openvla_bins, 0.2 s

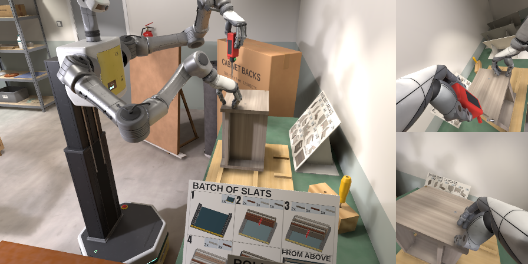R 133 -130 1202, 14 67 73, 97 6 -24, 24, tips 15 31 134, 24 70 136, 7 71 135, -11 71 131. L 171 -404 1297, 6 90 43, -68 -28 68, 35, tips 12 -13 136, 27 -64 137, 9 -66 139, -11 -51 130. Base. Camera 1509, -3 -89 -45

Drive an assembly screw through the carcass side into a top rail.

128 128 128 128 128 128 58 128 128 128 128 128 128 128 128 128 128 128 128 135 126 140 128 128 128 51 128 128 128 128 128 128 128 128 128 128 128 128 128 128 128
